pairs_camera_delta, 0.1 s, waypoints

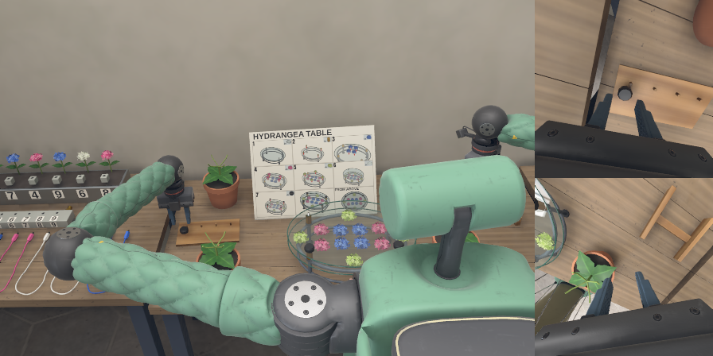R 601 19 1482, 7 80 59, 76 -43 49, 39. L -286 140 1709, 7 80 59, 100 -8 -2, 39. Camera 1168, -7 -80 -59

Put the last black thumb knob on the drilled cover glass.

R: position x=+0 y=+0 z=+0 rotation rx=+0.0 ry=+0.0 rz=+0.1 | L: position x=+1 y=+0 z=+0 rotation rx=+0.1 ry=+0.0 rz=+0.1
